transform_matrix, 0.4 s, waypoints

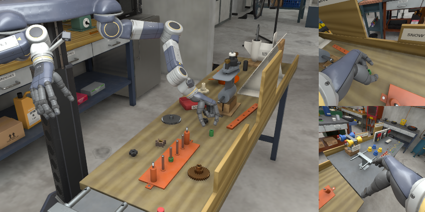R 443 -220 325, 41 23 -88, 64 -76 9, 96, tips 15 -12 123, 21 106 124, 4 106 125, -13 107 122, -28 104 102. L 551 347 79, 36 -23 -91, -53 -85 0, 20, tips 15 -22 125, 15 -72 125, 6 -43 74, -10 -40 66, -22 -39 60. Base. Camera 1270 -583 735, -66 60 -44, 68 73 -2
right matrix: 0.653 0.638 0.409 0.443 0.600 -0.765 0.234 -0.220 0.462 0.092 -0.882 0.325; gripper: 0.096; thumb: 0.015 -0.012 0.123; index: 0.021 0.106 0.124; middle: 0.004 0.106 0.125; ring: -0.013 0.107 0.122; little: -0.028 0.104 0.102
left matrix: 0.770 -0.528 0.360 0.551 -0.477 -0.849 -0.226 0.347 0.425 0.002 -0.905 0.079; gripper: 0.020; thumb: 0.015 -0.022 0.125; index: 0.015 -0.072 0.125; middle: 0.006 -0.043 0.074; ring: -0.010 -0.040 0.066; little: -0.022 -0.039 0.060
base: 0.000 0.000 0.000

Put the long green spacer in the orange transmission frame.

right matrix: 0.653 0.637 0.409 0.443 0.600 -0.765 0.234 -0.220 0.462 0.092 -0.882 0.325
left matrix: 0.804 -0.417 0.423 0.539 -0.369 -0.909 -0.195 0.372 0.466 0.000 -0.885 0.059; thumb: 0.015 -0.022 0.124; index: 0.015 -0.071 0.125; middle: 0.006 -0.044 0.074; little: -0.021 -0.039 0.060
